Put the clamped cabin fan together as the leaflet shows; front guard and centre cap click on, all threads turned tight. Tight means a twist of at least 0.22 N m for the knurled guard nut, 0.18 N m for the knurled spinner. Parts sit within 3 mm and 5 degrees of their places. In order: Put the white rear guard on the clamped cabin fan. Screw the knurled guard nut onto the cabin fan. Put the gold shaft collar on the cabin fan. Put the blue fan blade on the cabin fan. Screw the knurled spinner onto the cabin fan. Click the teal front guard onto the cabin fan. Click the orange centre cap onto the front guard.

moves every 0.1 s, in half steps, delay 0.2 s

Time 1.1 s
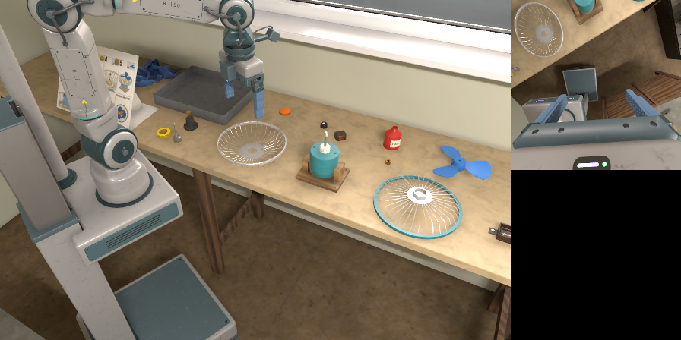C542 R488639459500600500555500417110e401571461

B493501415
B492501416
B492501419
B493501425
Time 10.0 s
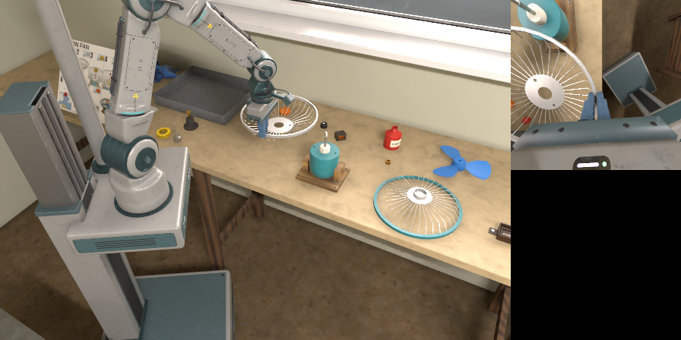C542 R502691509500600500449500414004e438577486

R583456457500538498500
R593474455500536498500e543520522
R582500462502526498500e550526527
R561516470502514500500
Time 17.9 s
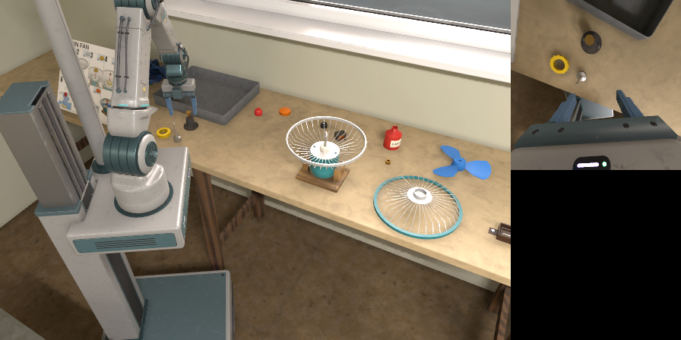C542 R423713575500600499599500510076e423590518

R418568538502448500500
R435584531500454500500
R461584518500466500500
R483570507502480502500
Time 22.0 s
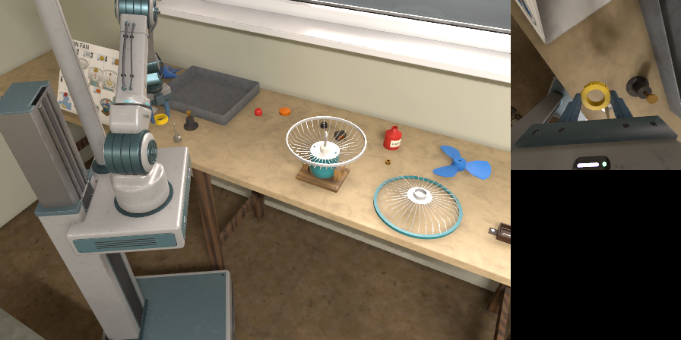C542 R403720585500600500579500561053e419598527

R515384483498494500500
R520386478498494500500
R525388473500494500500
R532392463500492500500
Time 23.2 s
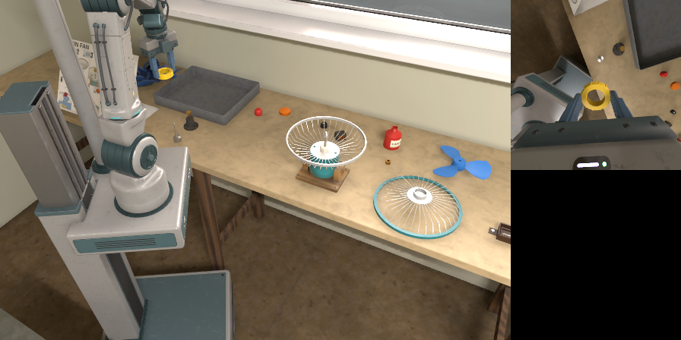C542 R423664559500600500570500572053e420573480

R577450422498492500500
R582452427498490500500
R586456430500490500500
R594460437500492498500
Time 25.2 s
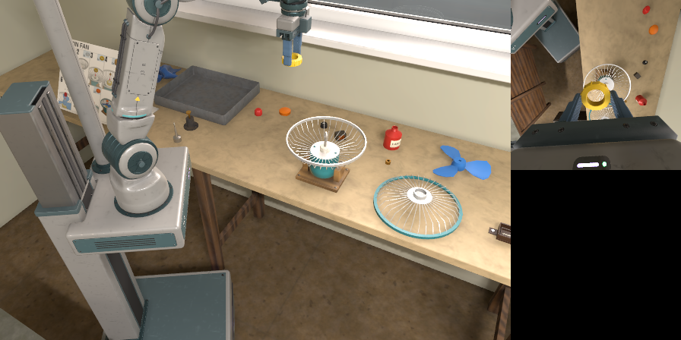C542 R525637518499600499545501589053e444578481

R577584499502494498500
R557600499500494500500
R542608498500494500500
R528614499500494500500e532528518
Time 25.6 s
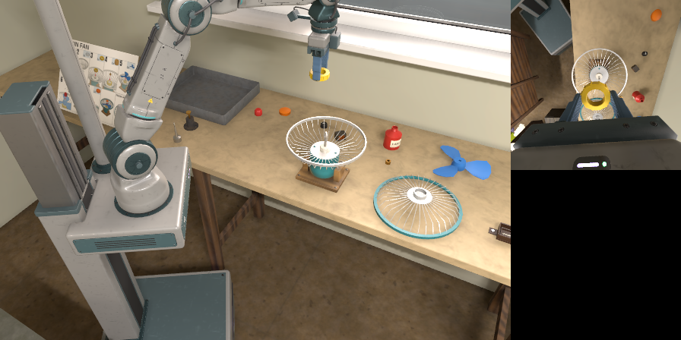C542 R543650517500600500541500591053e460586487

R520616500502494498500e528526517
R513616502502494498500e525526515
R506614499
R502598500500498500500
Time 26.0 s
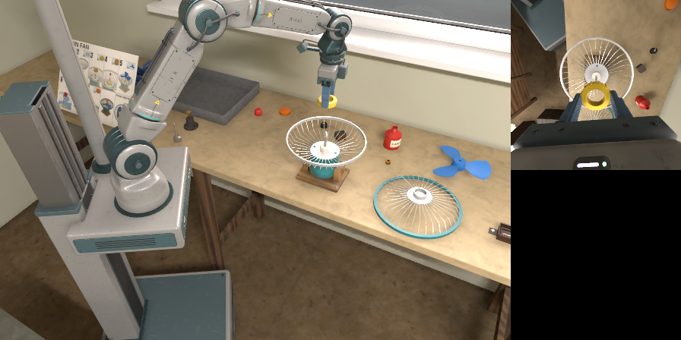C542 R549673517500600500536500593053e468593490

R500576500500498500500
R500542500
hold
hold
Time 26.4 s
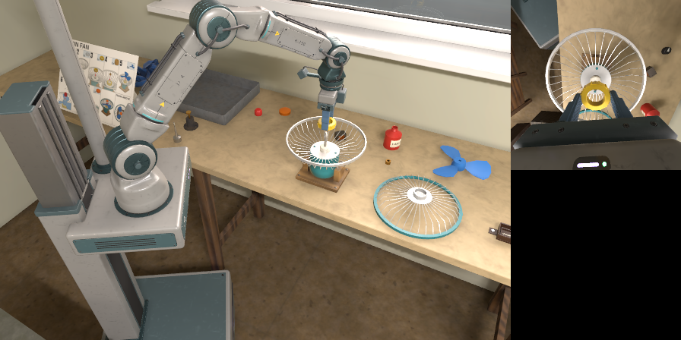C542 R550692517500600500535500594053e473598492

hold
R500500500
R500502500
R500504500
R500504500
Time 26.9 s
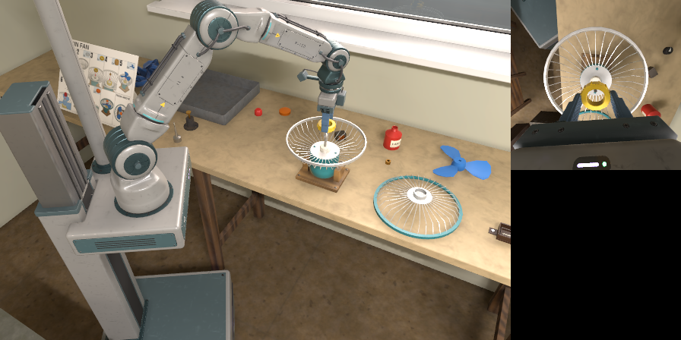C542 R550693517500600500535500594053e474598492

hold
hold
R500500500
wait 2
R502520498
R504544497
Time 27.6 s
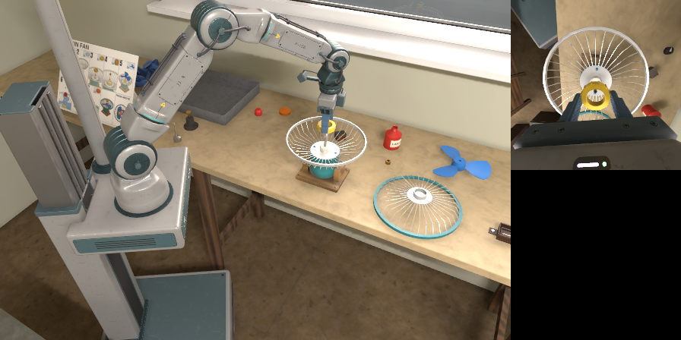C542 R550693517500600500535500594053e474599492

R502564498
R500568498
R498558498
R500540500e511516512
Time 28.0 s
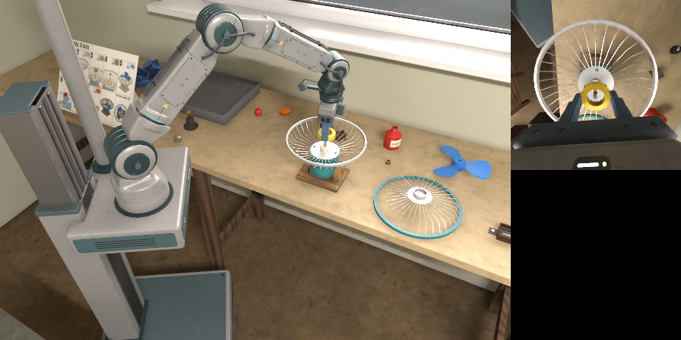C542 R550702517499600500535500594053e477601493

R500518500
R500506500
hold
hold
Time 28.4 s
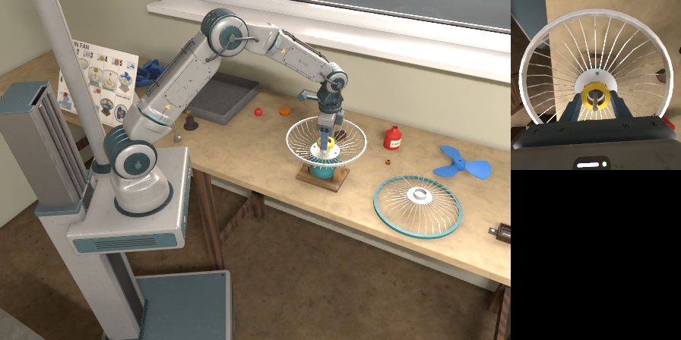C542 R550709517500600500535500594053e479605495

hold
R498502500
R500506500
R500508500
R500510500
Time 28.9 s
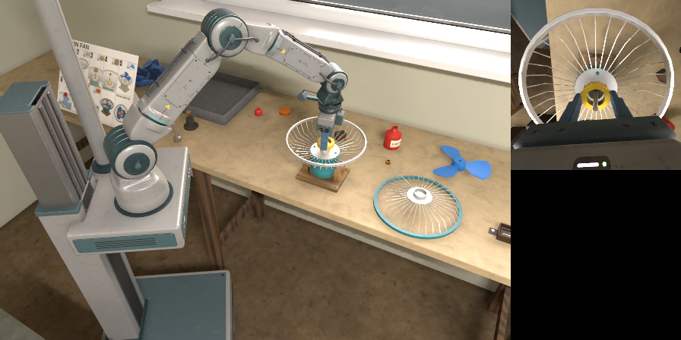C542 R550710517500600500535500594053e479605495

R500508500
R500510500
R500510500
R500510500
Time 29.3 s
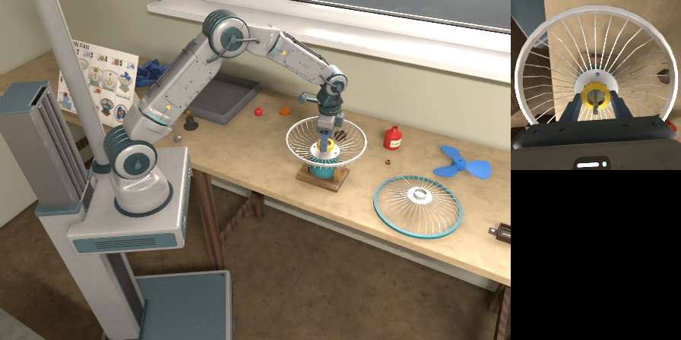C542 R550712517500600500535500594053e480606495

R500510500
R500510498
R502510500
R502500500
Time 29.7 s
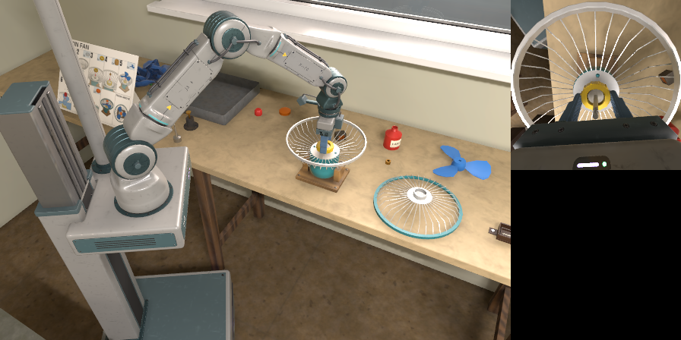C542 R550713517500600500535500594053e480607495

hold
hold
hold
hold
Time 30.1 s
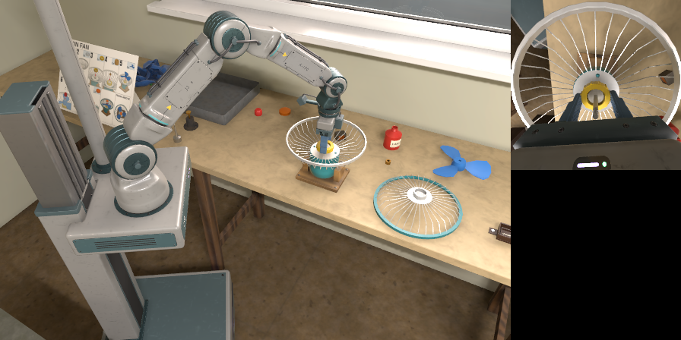C542 R550713517499600500535500594053e480606495

hold
R502502500500516498500
R502504500500536498500
R502504500500568500500
R502504500500592500500
R502504500498608498500e484508536
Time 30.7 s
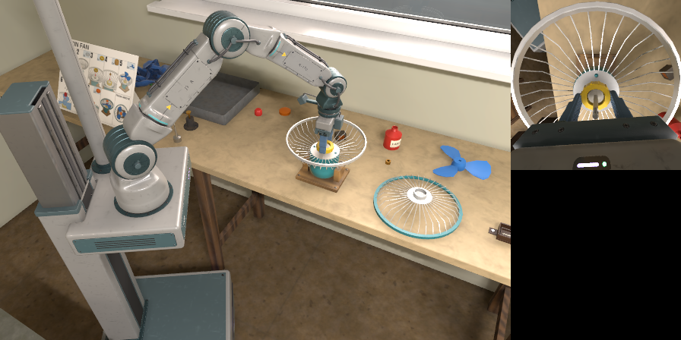C542 R550713517500600500545500589053e480607496

R502504500498610498500
R502504500498612500500
R502504502498612500500e487514539
R502504502498612500500
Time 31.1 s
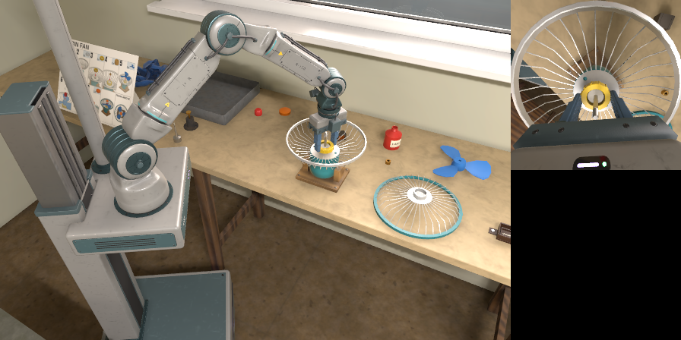C542 R550713516500600500595500532053e477608503

R504504501498610500500
R504502501500612500500e488520535
R504502501500612500500
R504502501498612500500
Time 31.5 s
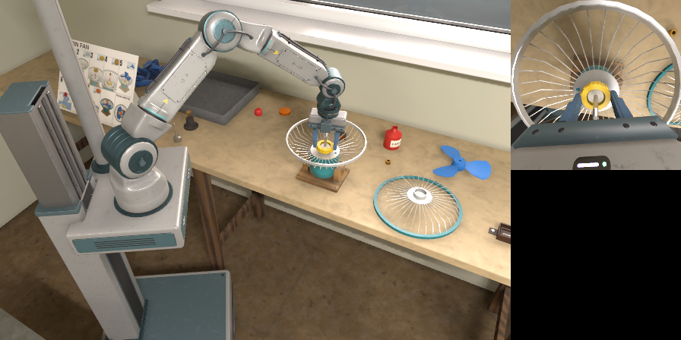C542 R550713516500600500594500466053e475610508

R506502501498612500500
R506502499500612498500e490522534
R506502499500612498500
R506502499498610498500
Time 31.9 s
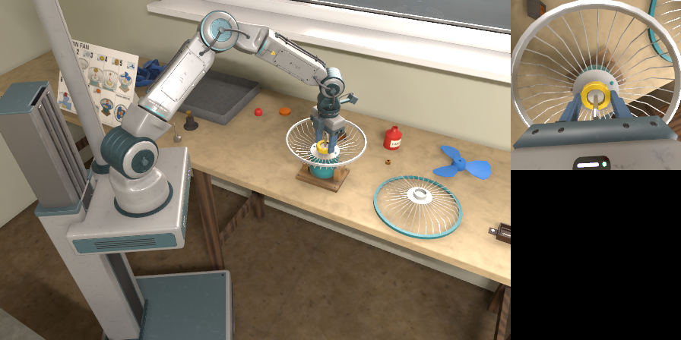C542 R549713517499600500544500410053e473613515

R506502499498612498500
R506502499498612498500e488530533
R506502499496612499500
R506502497496612499500
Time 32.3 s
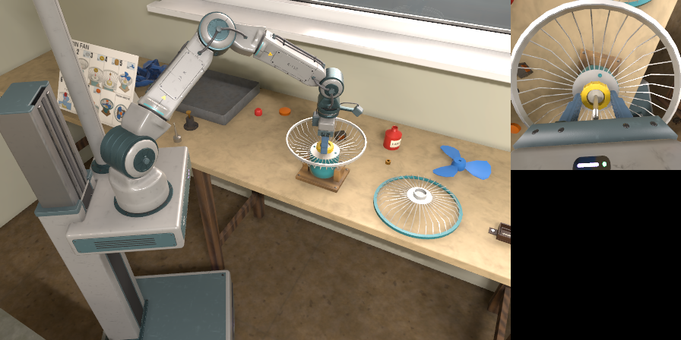C542 R549713517499600501460501408053e470618522

R506502497496612499500
R506502497496612501500e493532528
R506502497496610501500
R504502497498610500500
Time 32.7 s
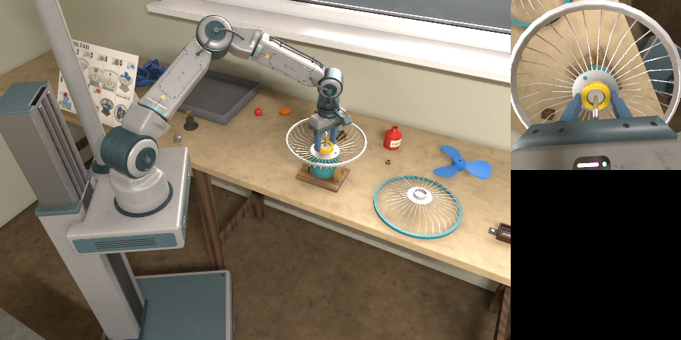C542 R550713517500600501408501462053e468623527

R503502495498604500500e496530519
R503502495498570500500
R503502495498530500500
hold
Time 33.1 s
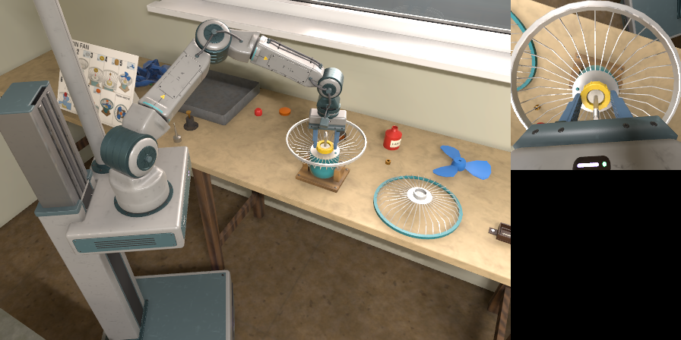C542 R550713517500600501403500525053e467627530

hold
R500500500500500500500
hold
hold
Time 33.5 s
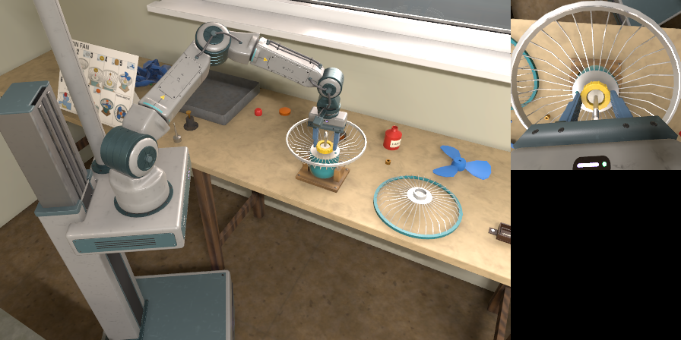C542 R550713517500600500407500538053e467629531

hold
R502500498500500500511
hold
hold
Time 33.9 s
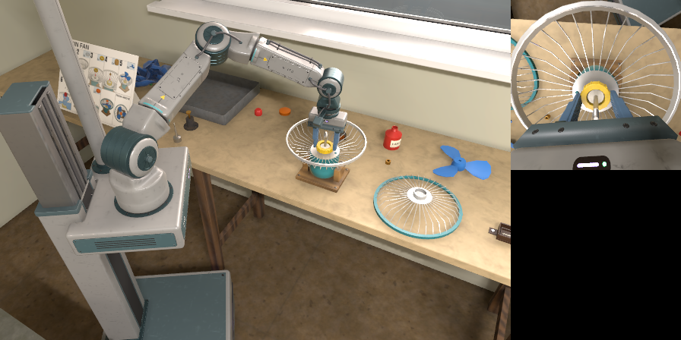C542 R550713517500600500407500538054e467629531

R500500500500488500500
R500500500500470500500
R502500498500440500500
R500500498500412502500e507482484
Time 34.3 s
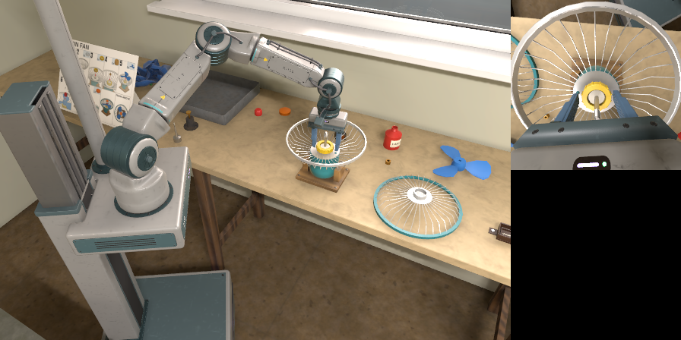C542 R550714517500600500406500533064e467628531

R500500498500394502500
R500500498500390500500
R500498500502390500500e506476478
R500498500502390500500
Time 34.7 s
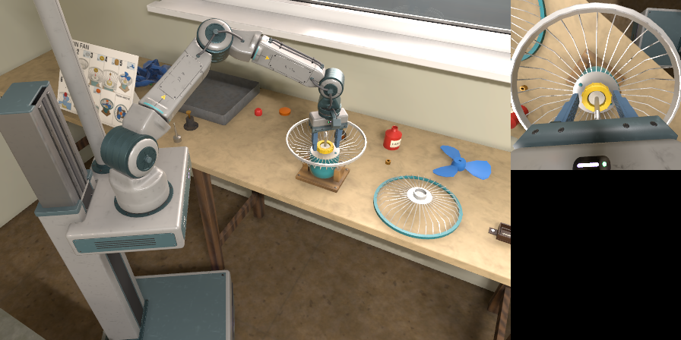C542 R550714516500600500404500472064e468625528

R500500500500390500500
R500500500500390500500
R500500500500390500500e512478475
R500500500502390502500
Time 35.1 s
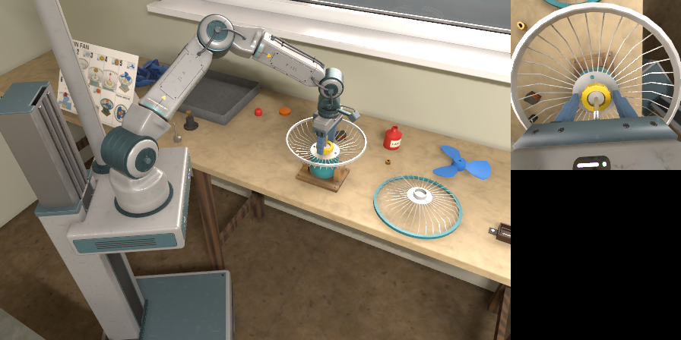C542 R550714517500600500459500409064e470618522

R500500500500390500500
R500498498500392500500e511482471
R500498500500390500500
R500500500502390502500
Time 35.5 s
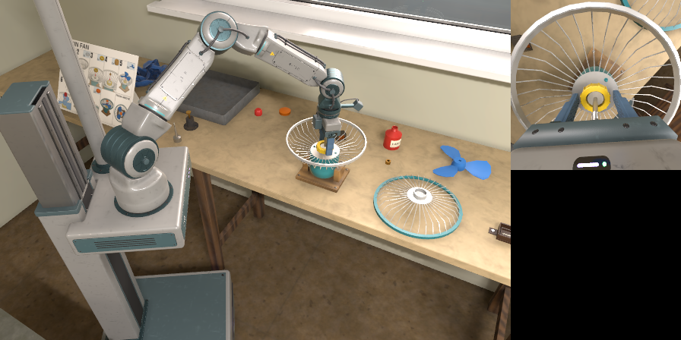C542 R550714517500600500524500403064e472615517

R502500500502390500500e513484471
R500500498502390500500
R498500500500390500500
R500498498500390500500
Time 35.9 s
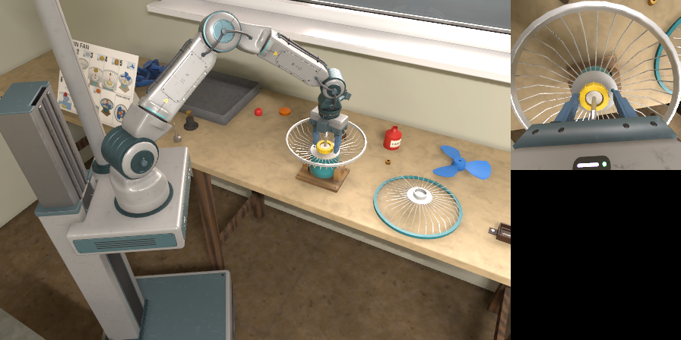C542 R550714516500600500585500447064e474612511

R500498500500390500500e511490471
R500498500502392500500
R500502500502392500500
R500500498502390500500
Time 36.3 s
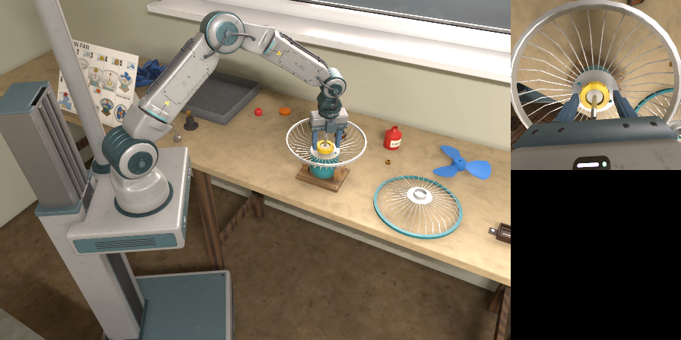C542 R550714517500600500598500521064e477609504

R500500500500390500500e513494471
R500498500500392500500
R500500502500424500500
R500500500502466500500
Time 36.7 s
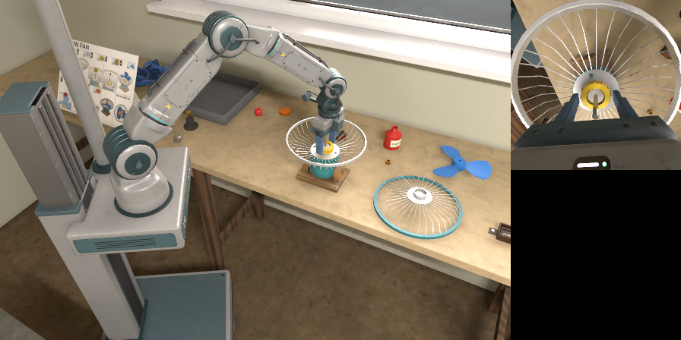C542 R550714516500600500556500583064e479607498

hold
hold
hold
R500498498500500500460
R500500500500500500460
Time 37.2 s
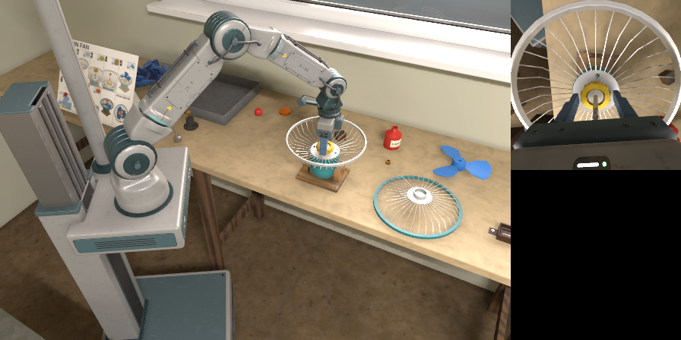C542 R550714517500600500534500594064e481606495

R500500500500500500460
R500500500500500500490
R500500500500516500490
R500500500498558500490e492504522
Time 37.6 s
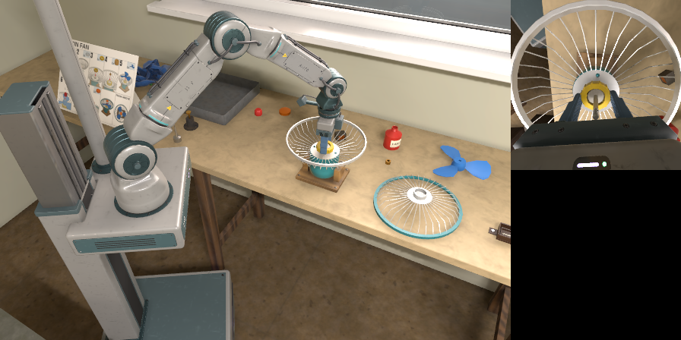C542 R550714517500600500534500594053e481606495

R500500500498594500500
R500500500498610500500e485508540
R500500500498614500500
R502500500498614500500
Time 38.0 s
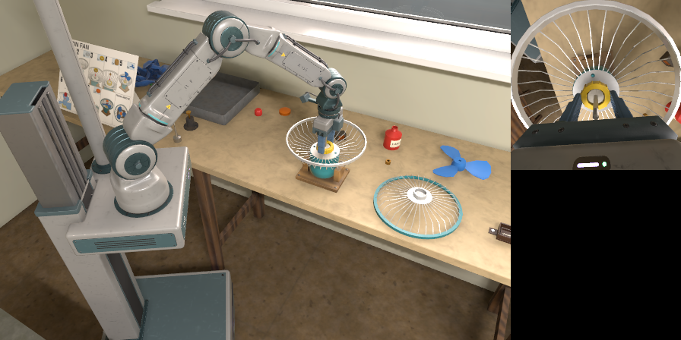C542 R550714516500600501571499570053e479607499

R502500502498614502500
R502500502498614502500e487518539
R502500502498614502500
R504500501498614500500
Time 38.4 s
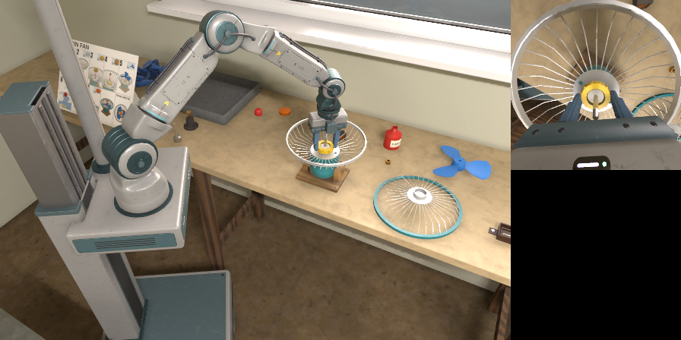C542 R550714516500600500600499509053e477608504

R504500501500614500500
R506500501500614500500e488522535
R506500501500614500500
R506500501500614498500
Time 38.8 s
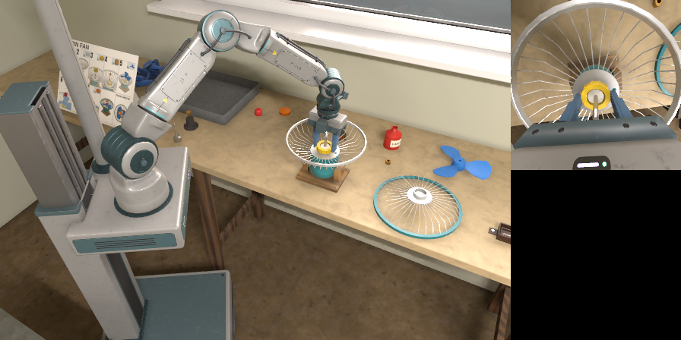C542 R549714516500600500576500435053e474611511

R506500501500614498500
R508500498498614498500e490526532
R508498498498614498500e488530535
R508498498498614498500e490530532
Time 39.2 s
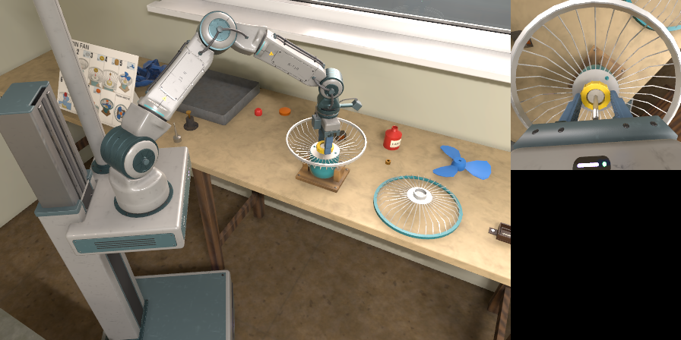C542 R549714517499600501508501400053e472615518

R507498497496616499500e490528531
R507498497496614499500e491528528
R507498497496614499500e493528526
R505498495496614501500e493532526
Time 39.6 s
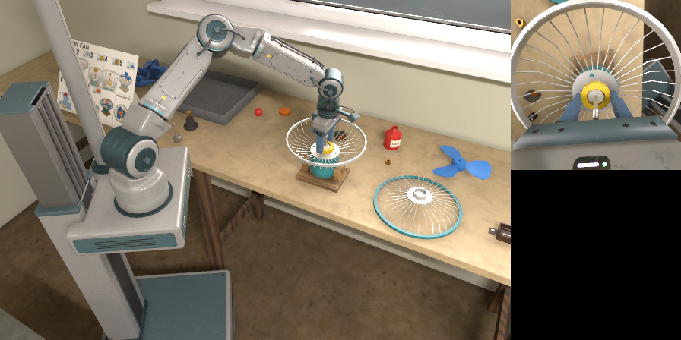C542 R549714517499600501434501425053e470620524

R505498495496614501500
R505498495496614501500
R503498495498598500500
R503498495498558500500
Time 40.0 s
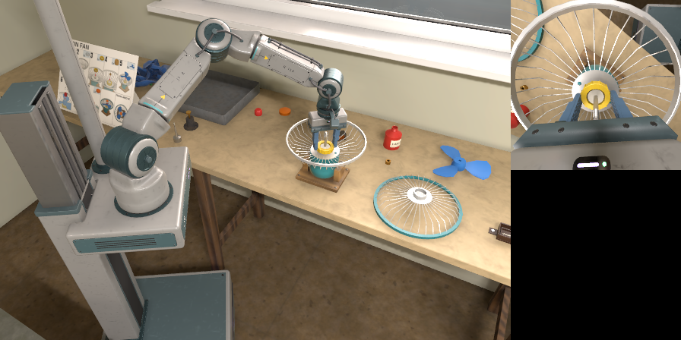C542 R550714517500600501400500494053e468626529

hold
hold
hold
R500500500500500500500
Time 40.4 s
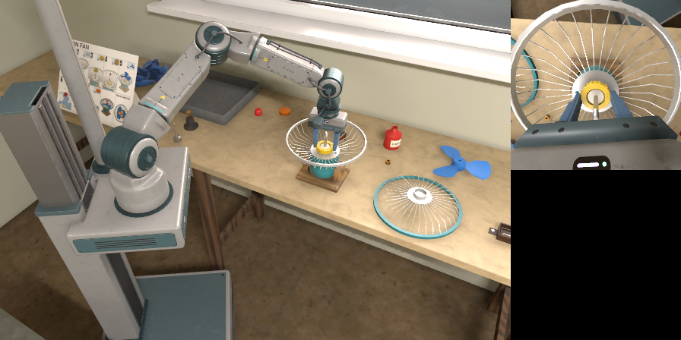C542 R550714517500600500408500538053e467628531

hold
hold
hold
R500500498500500500511
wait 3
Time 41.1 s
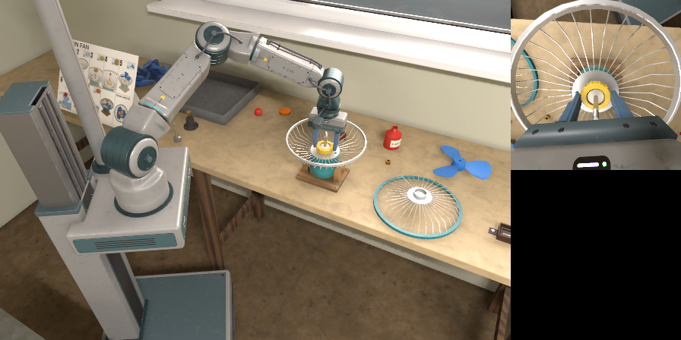C542 R550714517500600500408500538064e467628531

R502500500500496500500
R502500498500482500500
R501500496500462500500
R501500496500432502500
R502500498500406502500e509482482
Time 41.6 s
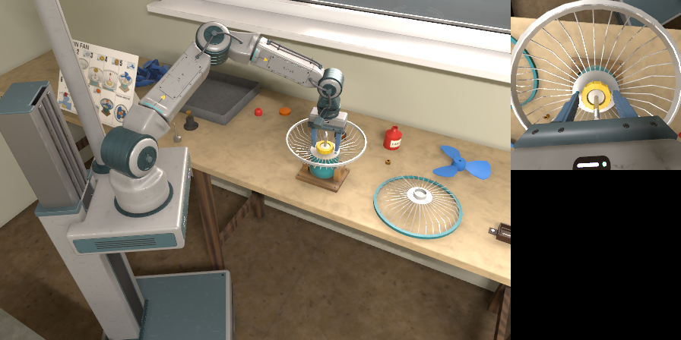C542 R550714517500600500406500534064e467628530

R502500500500392500500
R498500500500390500500
R498498500502390500500e508474478
R500498498502390500500
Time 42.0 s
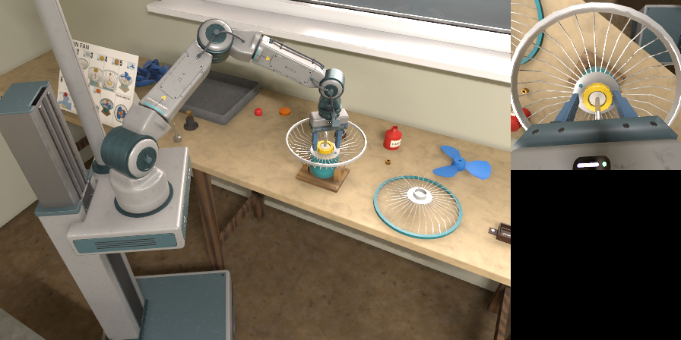C542 R550714517500600500403500476064e469624527

R500500500500390500500
R500500500500390500500
R500500500500390502500e511482473
R502498498502390500500
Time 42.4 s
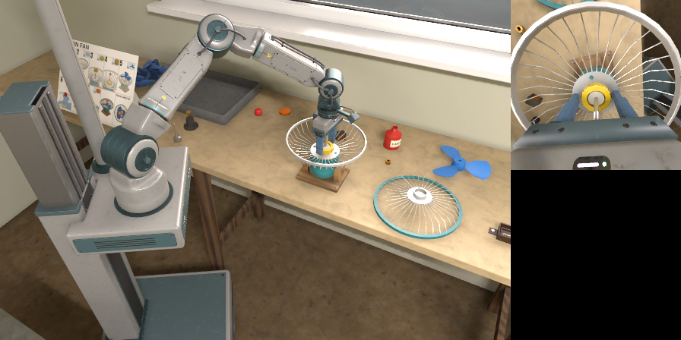C542 R550714517500600500447500415064e470619522

R500500500502390500500
R500498500502390500500e511480471
R500500500500390500500
R500500500500390500500
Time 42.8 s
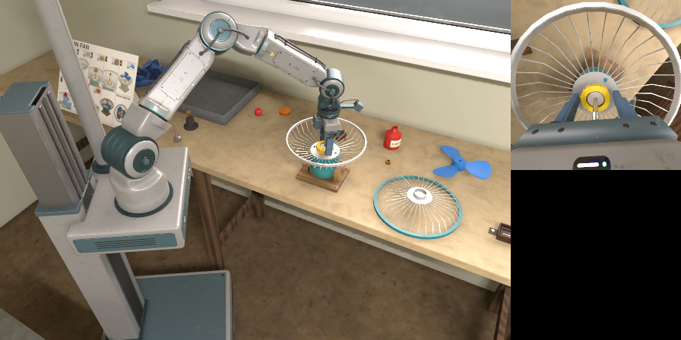C542 R550714517500600500520500402064e472614516

R500500498500390500500
R500498498500390500500e511486471
R500498500500390500500
R498500500500390500500
